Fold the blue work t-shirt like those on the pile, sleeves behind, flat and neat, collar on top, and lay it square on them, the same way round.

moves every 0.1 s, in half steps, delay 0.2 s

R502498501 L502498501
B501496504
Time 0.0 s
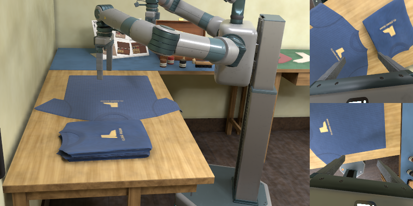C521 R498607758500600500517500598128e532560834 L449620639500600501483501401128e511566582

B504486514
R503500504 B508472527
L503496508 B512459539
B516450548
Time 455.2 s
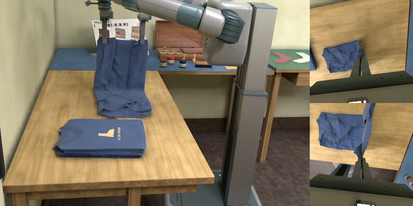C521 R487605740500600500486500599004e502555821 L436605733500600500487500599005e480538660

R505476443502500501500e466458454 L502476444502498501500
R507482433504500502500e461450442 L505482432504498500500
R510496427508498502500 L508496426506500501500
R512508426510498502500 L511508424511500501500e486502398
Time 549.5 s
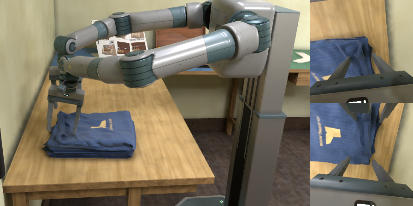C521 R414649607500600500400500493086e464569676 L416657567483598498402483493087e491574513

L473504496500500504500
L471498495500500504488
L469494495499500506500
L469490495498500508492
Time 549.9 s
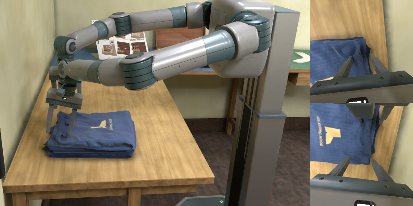C521 R413649607500600500400500493086e464569676 L412660566479598498402479492057e491576514

L468490492499500511500
L468492492499500513494
L468494492499500513500e496498509
L468496492499500511497
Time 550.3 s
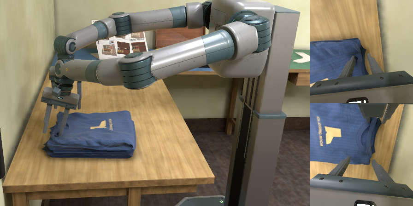C521 R413649607500600500400500493086e464569676 L407659565475597498403475493042e490576516

L467496491500500509500
L468498492500500509497
L468500492498500508500
L469498495498500508500
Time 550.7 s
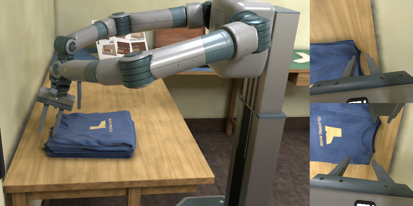C521 R413649607500600500400500493086e464569676 L401659564470595498405470493036e490575517

L473490496
L479482497
L486472498500500500500
L493468497501500498505
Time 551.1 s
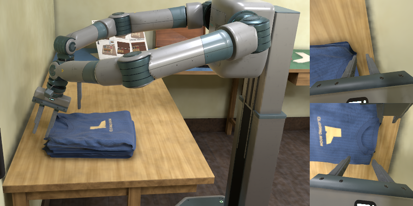C521 R413649607500600500400500493086e463569676 L396658563466594497406466493037e489576519

L499466497501500494500
L504468495500500491503
L506468496501500489500
L510466498501500489503
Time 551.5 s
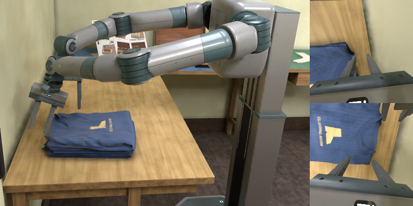C521 R414649607500600500400500493086e463569676 L394654562468595497406468493045e488573520

L512466497501500489500
L515468496501500489500
L517472497501500489500
L517476497500500491503
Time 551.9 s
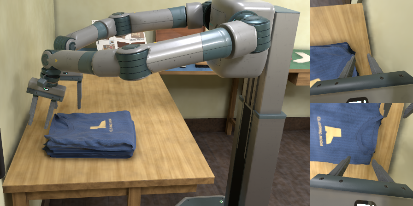C521 R413649607500600500400500493086e463569676 L395649561474596498404474493048e487570521

L516480499501500494500
L514486498
L510490498
hold
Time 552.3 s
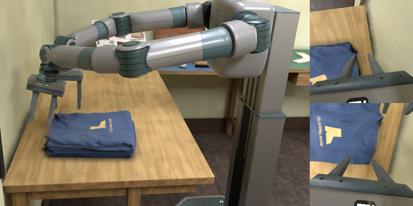C521 R413649607500600500400500493086e463569676 L398645561478598498403478493051e487568521

hold
hold
R498496499500502500500 L511494494501500498503
R495494496501506503500 L522490486504500495507
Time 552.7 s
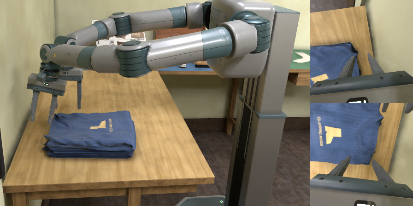C521 R413649607500600500400500493086e463569676 L398645561479598498403479493051e487568520

R491490491500510504500 L535486472507500494500e516494461
R486486487501514507500 L548482463511502492507e527492442
R483486483500520509500 L562482452515502492500e535496424
R481486478500524509500 L575482447517502488507
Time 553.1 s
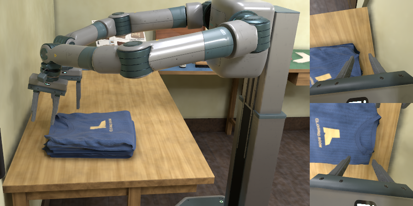C521 R412648606499600500400499496086e463568675 L402643558481598501402481492065e488567517

R481488475499526511500 L584486442519502487500
R480490473501526512500 L590492445519502487506
R481494474501528512500 L593500446521502488500
R484496473501528512500 L595506452520502490506
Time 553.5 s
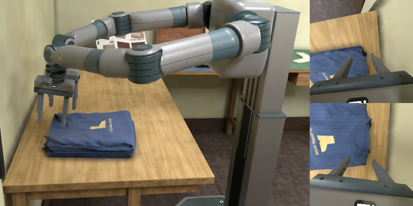C521 R409646602494600501401494509086e463567671 L413641549487599510401487492078e495566503

R486498474502528510500 L596514454520502490500
R488498473502526510500 L594522460518502489505e564520433
R491500476502524510500 L587526465518502491500
R494500480503520508500 L576526474515502492500
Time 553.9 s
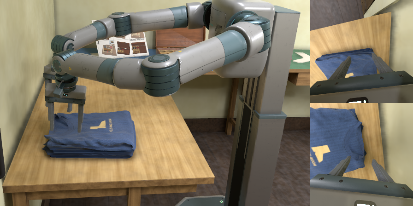C521 R406646598488599503404488524086e464567665 L428643541492597521401494492089e507569488

R496500485501516507500 L561522482511502494500
R499500488500512504500 L545518488509500495500
R499500493 L528510493506500496500
R501500498499504502500
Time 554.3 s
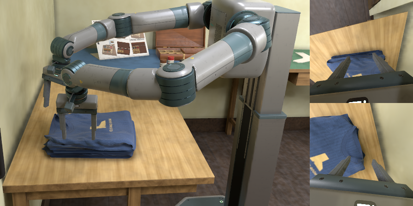C521 R405646594485599506408483535086e465567659 L440647537496596529400498492089e517572478

hold
L504498502
hold
hold
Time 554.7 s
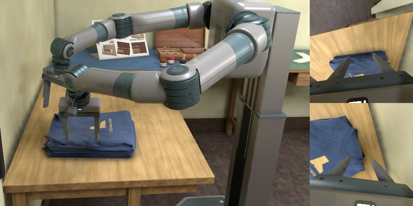C521 R404647593484598506409483537086e465567658 L442648536498595531400500492089e519573476

hold
hold
L503498504
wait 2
R503500504
R501506503 L501498503
R501512503502500501500
R501518503501500503500
R499522502
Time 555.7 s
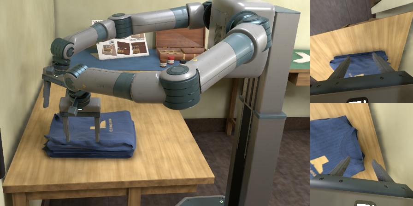C521 R404647593484598506409483537086e465568658 L442648536498595531400500492089e519574476

R499526502500500504500
R498530504
R498530504502500505500
R496530503
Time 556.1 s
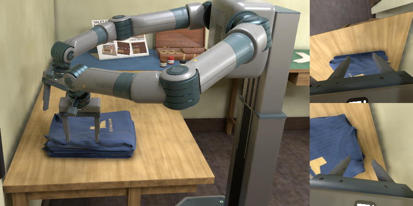C521 R404651593483598507409481537086e465570657 L442648536498595531400500492089e519574476

R496530503501500503492
R492526507
R486518511501500503491
R479508517
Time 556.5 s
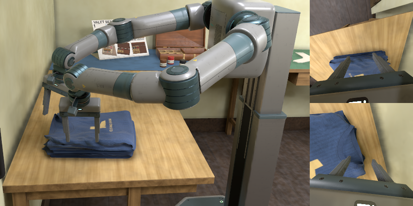C521 R403656593481598508409479537077e466573656 L442648536498595531400500492089e519574476

R475502519502500505490
R473498520502500505500
R472498522503500508491
R472498522503500508500
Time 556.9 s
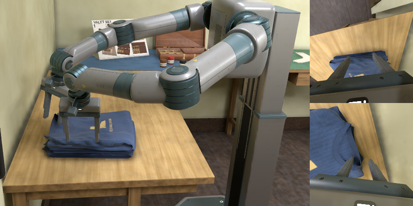C521 R400658595480598508410478537059e467574654 L442648536498595531400500492089e519574476

R474500523504500511494e502498492
R474500523
R472498522502500510494
R472498522503500508500
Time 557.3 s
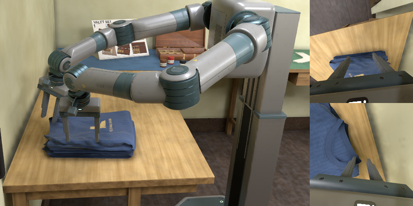C521 R395659598476596510411474536044e467574654 L442648536498595531400500492089e519574476

R473494520503500508500
R478486519
R483478512
R490470511500500500500
